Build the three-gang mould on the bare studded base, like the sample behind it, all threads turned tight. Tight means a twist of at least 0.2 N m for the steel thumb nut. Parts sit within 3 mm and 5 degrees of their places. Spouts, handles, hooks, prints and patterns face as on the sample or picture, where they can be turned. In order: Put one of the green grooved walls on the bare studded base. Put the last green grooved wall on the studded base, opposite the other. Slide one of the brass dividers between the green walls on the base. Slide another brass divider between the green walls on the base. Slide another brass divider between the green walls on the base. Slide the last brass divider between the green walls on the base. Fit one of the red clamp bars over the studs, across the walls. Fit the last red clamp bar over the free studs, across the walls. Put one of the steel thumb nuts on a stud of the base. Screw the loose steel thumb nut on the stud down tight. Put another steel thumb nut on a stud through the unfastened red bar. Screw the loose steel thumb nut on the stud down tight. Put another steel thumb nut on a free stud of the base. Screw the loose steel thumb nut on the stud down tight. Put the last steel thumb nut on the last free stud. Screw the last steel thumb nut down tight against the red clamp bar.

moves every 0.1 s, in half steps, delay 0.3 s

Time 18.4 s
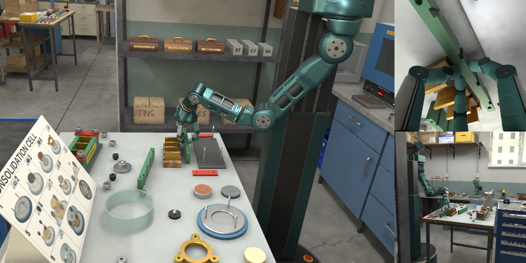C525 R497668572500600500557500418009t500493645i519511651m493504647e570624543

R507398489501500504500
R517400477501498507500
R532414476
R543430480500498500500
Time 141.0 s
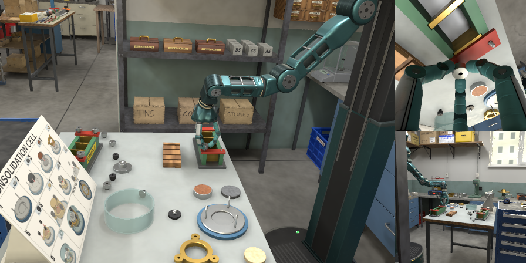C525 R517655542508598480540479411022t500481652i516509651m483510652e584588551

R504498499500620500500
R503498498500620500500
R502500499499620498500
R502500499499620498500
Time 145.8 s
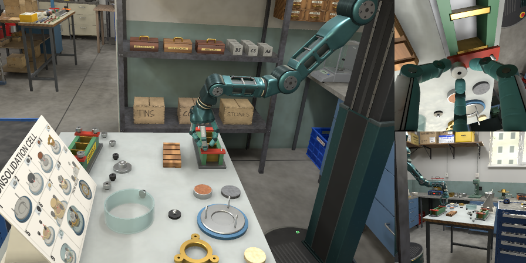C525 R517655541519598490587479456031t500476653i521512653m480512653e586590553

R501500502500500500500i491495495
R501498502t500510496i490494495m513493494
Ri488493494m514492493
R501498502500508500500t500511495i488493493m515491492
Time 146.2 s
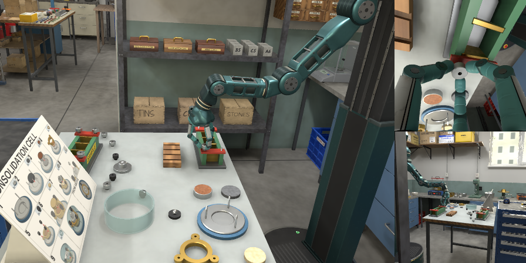C525 R517655542520598497597479486022t500480652i516509651m483510651e587591553

R501498502500550500500t500512495i487492493
R502498503499594498500t500510495i489493494m514492493
R504498502499618498500m513492493
R505498504500622500500t500511495i488493494m514491492
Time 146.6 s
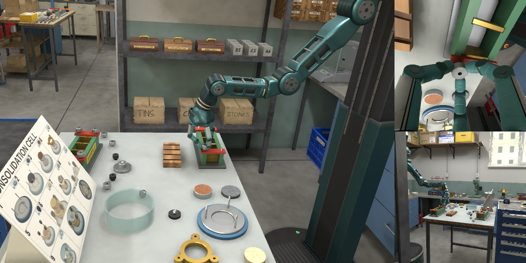C525 R517655542520598496597480484021t500480651i515509650m483510651e587591554

R504498502500620500500t500513494i486492492m517490490
R504498502499620498500t500515493i483490490m520488488
R504498502499620498500t500516492i482490489m521487487
R504498502499622498500m520488487
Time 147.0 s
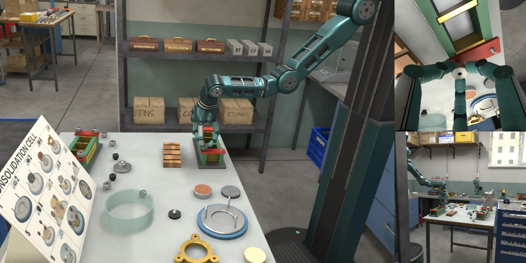C525 R517655542512598483558479421021t500480651i515509650m483510651e585589552

R506498501499622498500t500515493
R504498499499622498500
R504498499499620498500
R504498499499620498500
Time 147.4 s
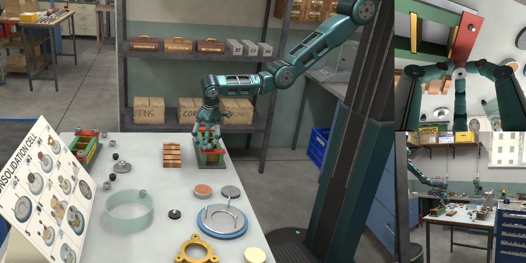C525 R517656542494598479476478405021t500481651i515509650m483510651e580584551

R503498500499622498500
R502498499497622500500
R502498499497620500500
R502498499497620500500t500514493i482490489m519488488
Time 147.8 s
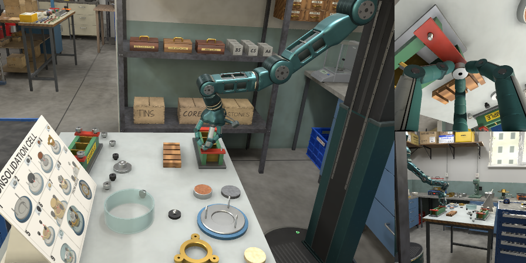C525 R517656541480598492412478458021t500481651i515509650m483510651e576580551

R502498499498622501500
R500498500498622501500
R500498500497622502500
R500498500497622502500i481490488m519488488
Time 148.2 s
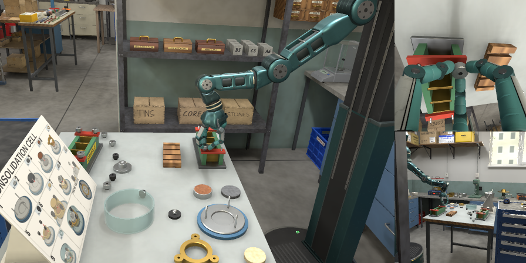C525 R517656541481598510411479541021t500481651i516509650m484509651e576580554

R500498500498622501500
R500498503498622501500
R500498503500622503500
R501498502500624503500
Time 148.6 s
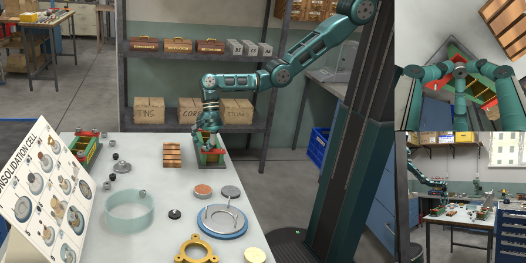C525 R517656541495598521476479595021t500481651i516509650m484509651e581585555

R500498503500622503500t500516492i480489487m520488487
R500498503500614503500t500513494i484492491m515490491
R501498502500576503500t500504498i495497497m505497497
R501498502501522502500t500499500i501500500m499500500
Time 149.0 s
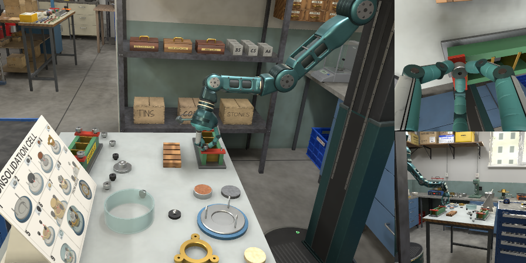C525 R517656541513598517558479578021t500480651i515509650m484509651e585589556

R502498499501458502500t500499500i501501500
R503498498501406502500t500499500i502501500m499501500
R503500498501382502500t500499500i502501500m498501500
R503500498501380502500
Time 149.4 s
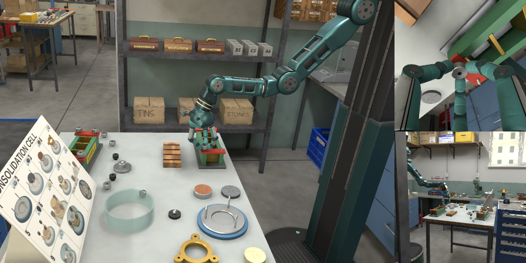C525 R517656542520598507590479538023t500479651i516509650m483510651e587591555

R502500499500378500500t500500499i501501500
R500500500500378500500
R500500500498378501500
R500498500500380500500
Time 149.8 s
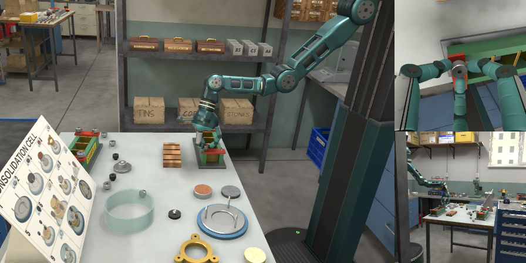C525 R518656542508598520540479589028t500476652i519511651m481511651e585589556

R501498502500378500500
R503498500500378500500
R503500500502380499500m498501500
R501500502502380499500
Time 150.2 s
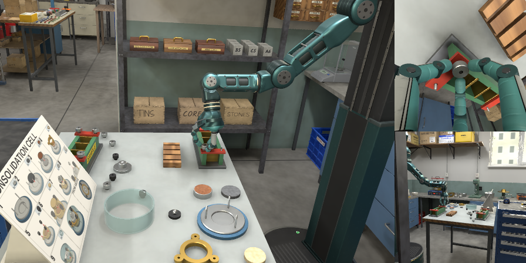C525 R518656542490598519456479587029t500476651i520511651m481511651e580585555

R500500503502380499500i500500501
R501500502500378500500i500500501
R500498500500378500500t500500501i499500500
R500500503502380499500t500499501i501500500
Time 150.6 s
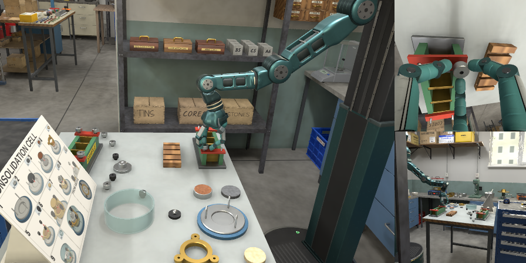C525 R518656542479598504405478521030t500476651i520512651m480512651e576580553

R498500501503380500500t500498501i502501500m499501501
R497500500501378502500
R497500500500378500500i502501501
R498498501500378500500m499501500
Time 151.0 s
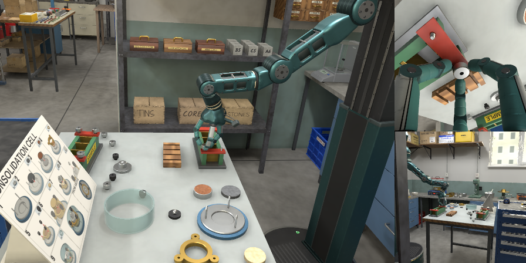C525 R518656542483598487424479439031t500476652i520512651m479512651e577580551

R500500500501378502500
R499500498501380502500t500499500
R499500498501380502500
R499500498501380502500t500502500i497499500m502499500
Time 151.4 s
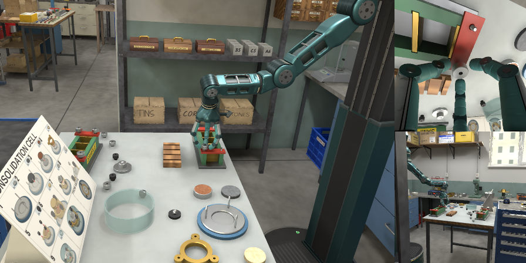C525 R517655542500598478500478402035t500474652i522513652m478513652e581585551

R499500498501378502500t500504500i495497500m504498500
R499500498501388502500t500504500
R498500501501430502500t500504500m504498500
R498500501500472500500t500502499i496498498m503498499
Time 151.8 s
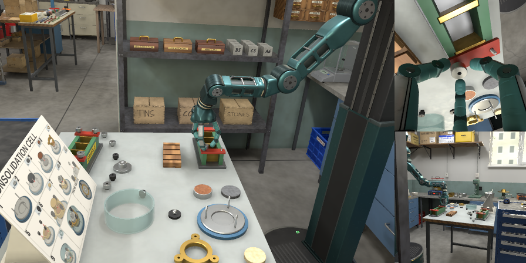C525 R517655542516598486575479438035t500474652i522513653m477513652e586589552

R500500500t500510496i487492493m512493494
Rt500514493i482489489m518490490
R501500502500510500500t500512495i485492492m515491492
R503500500500550500500
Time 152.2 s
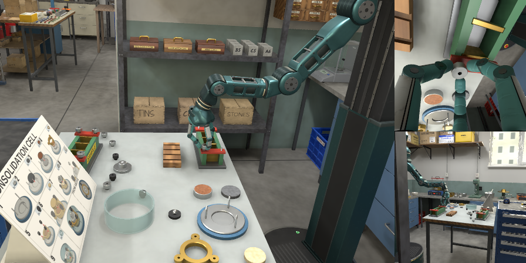C525 R517655542520598497597480486026t500478652i517510652m481511652e587591553

R504500502500594500500i485491492m515491492
R504500502499618498500t500512495
R504500502499622498500t500514494i483490490m517490490
R504500502500622500500t500516493i481489489m519489489
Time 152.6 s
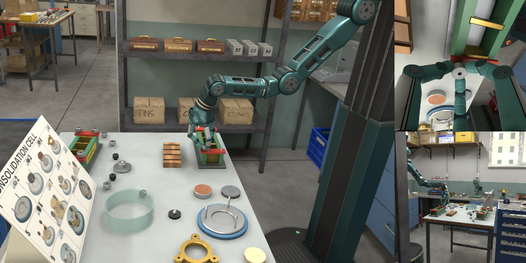C525 R517656542519598494594480472021t500480651i515509651m483510651e587591553

R504500502500622500500m520488488
R504498502499620498500t500515493m519489489
R504500502499622498500t500514493i482490489
R503500500499622498500t500513494i483490490m518489490
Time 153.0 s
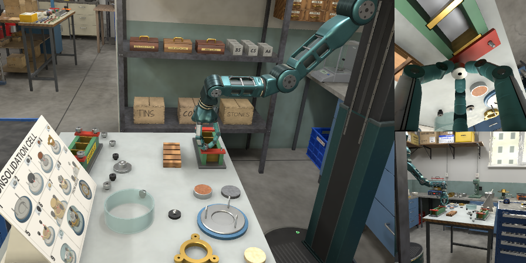C525 R517656542507598480539479411021t500480651i515509651m483510651e584588551

R504498499499620498500
R503498500499620498500
R503500500499620498500
R503500500497622500500t500512494i483491490m517490490
